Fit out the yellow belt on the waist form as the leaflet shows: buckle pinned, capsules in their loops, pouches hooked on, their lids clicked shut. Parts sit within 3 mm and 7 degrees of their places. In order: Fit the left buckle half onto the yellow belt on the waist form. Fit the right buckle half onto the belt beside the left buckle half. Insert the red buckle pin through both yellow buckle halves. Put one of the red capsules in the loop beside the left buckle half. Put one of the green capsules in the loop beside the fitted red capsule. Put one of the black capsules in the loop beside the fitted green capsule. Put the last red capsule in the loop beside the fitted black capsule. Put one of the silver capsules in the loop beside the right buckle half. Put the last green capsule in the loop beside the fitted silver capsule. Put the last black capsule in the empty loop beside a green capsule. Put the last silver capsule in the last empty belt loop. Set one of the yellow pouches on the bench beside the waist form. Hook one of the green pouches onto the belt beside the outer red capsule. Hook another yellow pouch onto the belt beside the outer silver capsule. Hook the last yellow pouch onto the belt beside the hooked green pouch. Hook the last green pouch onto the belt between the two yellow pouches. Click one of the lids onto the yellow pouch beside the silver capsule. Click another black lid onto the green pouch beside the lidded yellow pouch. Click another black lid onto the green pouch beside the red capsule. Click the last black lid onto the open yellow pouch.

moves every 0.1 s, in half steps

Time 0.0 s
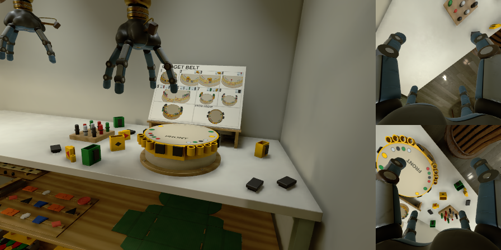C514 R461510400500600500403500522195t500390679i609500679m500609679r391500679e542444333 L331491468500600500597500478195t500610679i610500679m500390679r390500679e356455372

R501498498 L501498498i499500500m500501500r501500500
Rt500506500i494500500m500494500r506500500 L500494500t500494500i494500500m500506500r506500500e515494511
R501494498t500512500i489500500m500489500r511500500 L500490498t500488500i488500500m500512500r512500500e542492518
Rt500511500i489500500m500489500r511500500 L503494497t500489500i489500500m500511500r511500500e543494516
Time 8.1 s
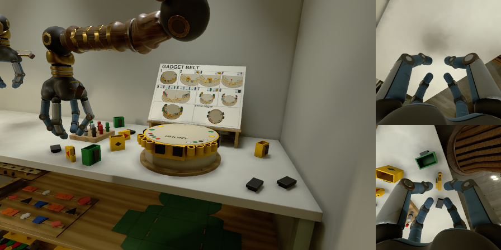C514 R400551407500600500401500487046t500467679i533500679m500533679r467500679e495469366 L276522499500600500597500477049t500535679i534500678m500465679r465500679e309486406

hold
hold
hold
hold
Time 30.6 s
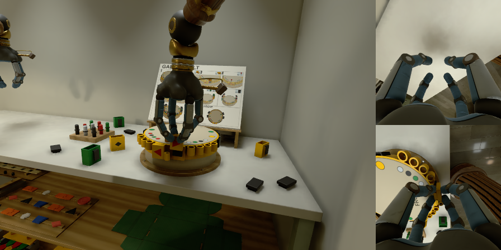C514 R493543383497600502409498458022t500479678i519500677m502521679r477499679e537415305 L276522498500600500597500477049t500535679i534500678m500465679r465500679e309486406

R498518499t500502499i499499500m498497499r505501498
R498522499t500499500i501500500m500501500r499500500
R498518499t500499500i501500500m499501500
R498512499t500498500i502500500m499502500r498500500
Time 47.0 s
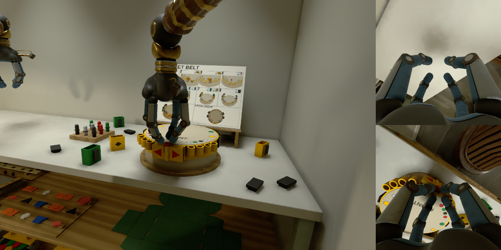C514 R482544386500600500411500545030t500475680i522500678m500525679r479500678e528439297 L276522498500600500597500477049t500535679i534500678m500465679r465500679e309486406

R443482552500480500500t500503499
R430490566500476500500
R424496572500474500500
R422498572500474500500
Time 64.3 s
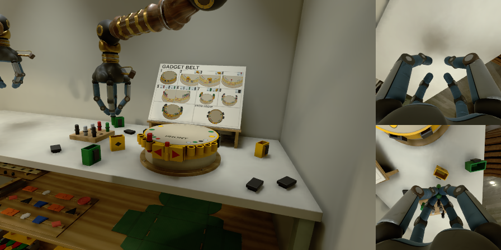C514 R429538436500600501403500478010t500487679i514500678m500517679r485500679e509450371 L276522499500600500597500477049t500535679i534500678m500465679r465500679e309487406

R575488422498514501500
R575488422498516501500e554480414
R575488422498516499500
R575488422498514499500
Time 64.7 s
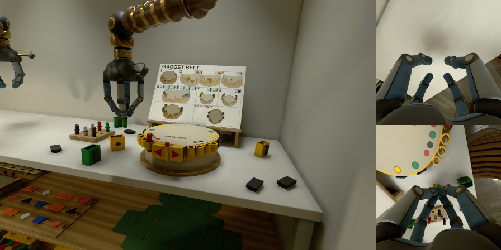C514 R445535419500600501401500489010t500487679i514500678m500517679r485500679e522446350 L276522498500600500597500477049t500535679i534500678m500465679r465500679e309487406

R573488423498514501500m499480489
R570490428498514501500
R563494432498512499500
R550502446498510499500
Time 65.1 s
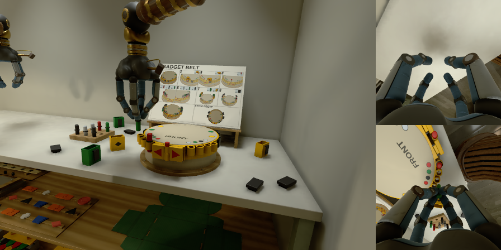C514 R461533403500600501400500499010t500487679i514500678m500516679r484500679e529440327 L276522498500600500597500477049t500535679i534500678m500465679r465500679e309486406

R534508464498506501500
R516510481498504501500
R504510493
R499506498
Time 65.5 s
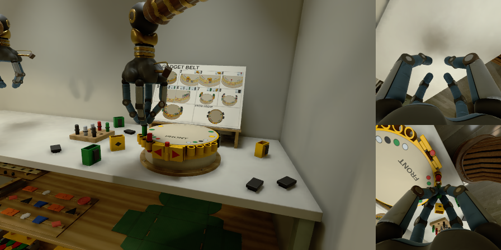C514 R466535398499600500400499503010t500487679i514500678m500516679r484500679e530438320 L276522498500600500597500477049t500535679i534500678m500465679r465500679e309486406

hold
hold
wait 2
R498500499
R496500499
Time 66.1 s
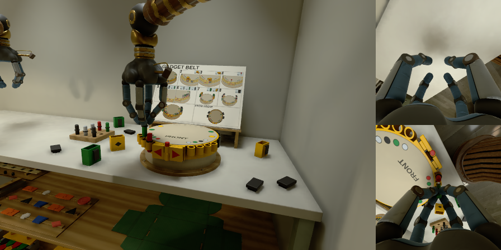C514 R466536398500600500400500503010t500487679i514500678m500516679r484500679e530438321 L276522498500600500597500477049t500535679i534500678m500465679r465500679e309486406

hold
hold
hold
R499502498
R499508498
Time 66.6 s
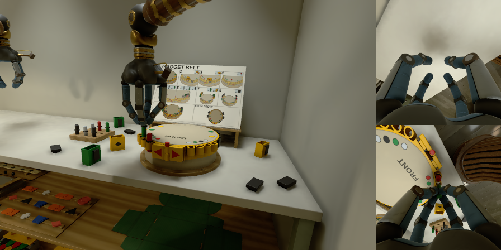C514 R466536398500600500400500503010t500487679i514500678m500516679r484500679e530439321 L276522499500600500597500477049t500535679i534500678m500465679r465500679e309486406

R499512496
R499514496
R499512498
R499508498
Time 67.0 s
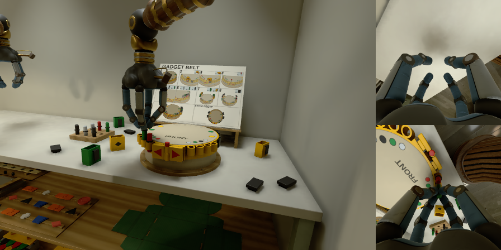C514 R466539398500600500400500503010t500487679i514500678m500516679r484500679e530440321 L276522499500600500597500477049t500535679i534500678m500465679r465500679e309486406

hold
R498500499i485499491m499480488r518501489
hold
hold
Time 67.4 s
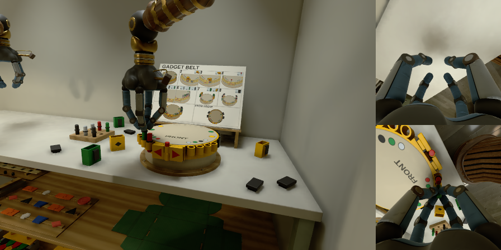C514 R466540398500600500400500503010t500487679i514500678m500516679r485500679e529440321 L276522499500600500597500477049t500535679i534500678m500465679r465500679e309486406

R498502499
R498506499
R499512498
R499518498t499509495i488500494m499485492r514501493
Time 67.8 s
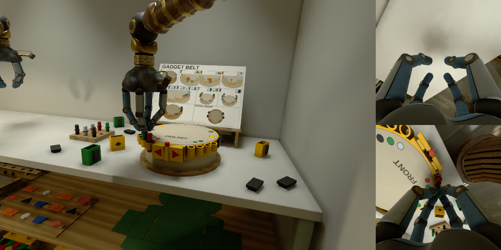C514 R466541398500600500400500503010t500487679i514500678m500516679r485500679e529441321 L276522499500600500597500477049t500535679i534500678m500465679r465500679e309486406

R498520499t500503499i496500498m500495498r505500498
R498518499t500499500i501500500m500501500r499500500
R498512499t500499500m500501500
R498508499t500498499i502500499m500501499r498500499
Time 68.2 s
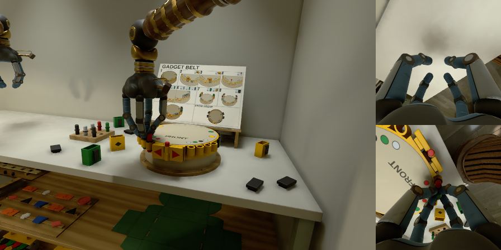C514 R466546398500600500400500503014t500485680i516500679m500518680r483500679e528443321 L276522499500600500597500477049t500535679i534500678m500465679r465500679e309486406

Rt500498499i502500499m500502499r498500499
Rt500493500i506500500m500505500r494500500
Rm500505500r495500500
Rt500496500i503500501m500502500r498500500
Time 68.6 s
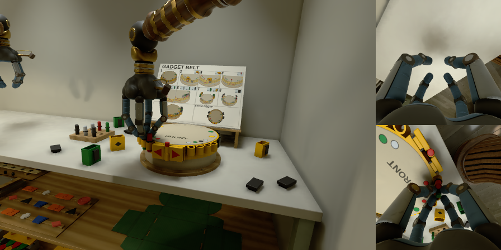C514 R466546398500600500400500503023t500479679i521500678m500522679r478500679e528443321 L276522499500600500597500477049t500535679i534500678m500465679r465500679e309486406

hold
R498490499
R493480504502498499500
R482474517502496499500
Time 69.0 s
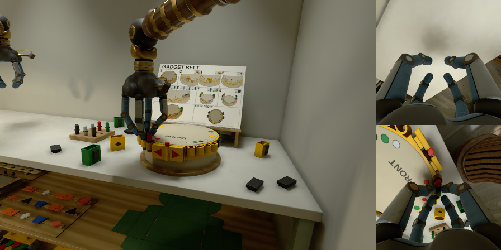C514 R465544399500600501400500502024t500478679i522500679m500522679r478500678e528442322 L276522499500600500597500477049t500535679i534500678m500465679r465500679e309486406

R467472531500494500500
R449476549498490499500
R436484564499486498500
R432490572500486500500
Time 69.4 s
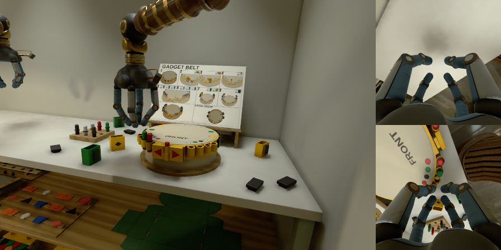C514 R455540410500600500400500495024t500478679i522500679m500522679r478500678e526444337 L276522498500600500597500477049t500535679i534500678m500465679r465500679e309486406

R428492573500486500500
R428494571502484499500
R428494571502484499500
R430492572500486500500
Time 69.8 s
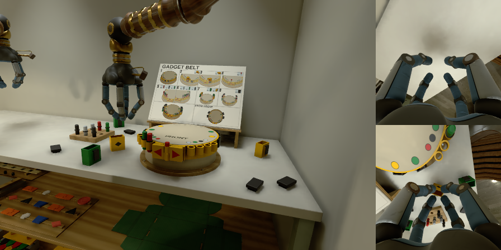C514 R439538426501600500401501483024t500478679i522500679m500522679r478500678e516448359 L276522499500600500597500477049t500535679i534500678m500465679r465500679e309487406

R428492573502486501500
R425496567502484501500
R423498562502484499500
R419502552502486499500
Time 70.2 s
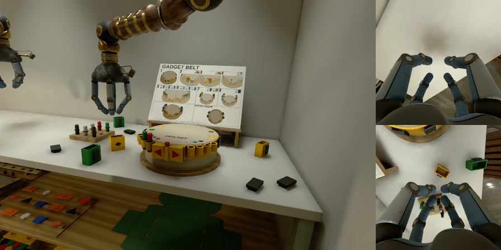C514 R425538440500600499404500473024t500478679i522500679m500522679r478500678e503449379 L276522499500600500597500477049t500535679i534500678m500465679r465500679e309487406

R413506546502486501500
R409510538502486501500
R407512533502484501500
R405512531502484501500
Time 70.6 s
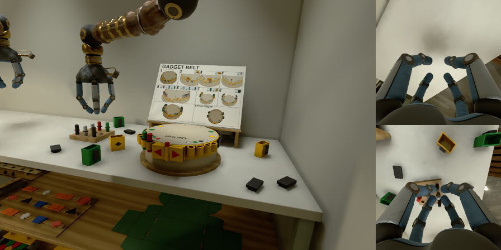C514 R405539451500600499407500463024t500478679i522500679m500522679r478500678e487451394 L276522499500600500597500477049t500535679i534500678m500465679r465500679e309487406

R405512533502486499500e416500557
R411516532502486499500e417496553
R421518529502488501500e422498541
R439520520502490501500
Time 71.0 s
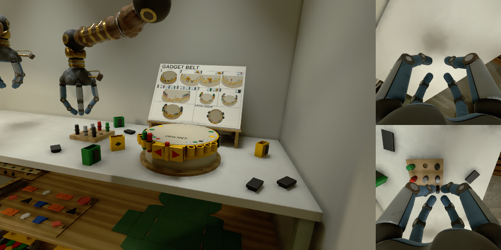C514 R384543458501600499412500452024t500478679i522500679m500522679r478500678e468451405 L275522499500600500597500477049t500535679i534500678m500465679r465500679e309487406

R460520513504492501500
R483518505
R498512501
R501506498
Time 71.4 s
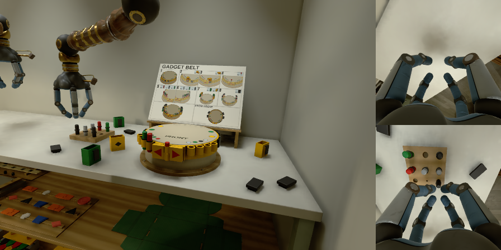C514 R376548461501600500414501448024t500478679i522500679m500522679r478500678e462452407 L275522499500600500597500477049t500535679i534500678m500465679r465500679e309487406

R501502498501500502500
hold
hold
hold
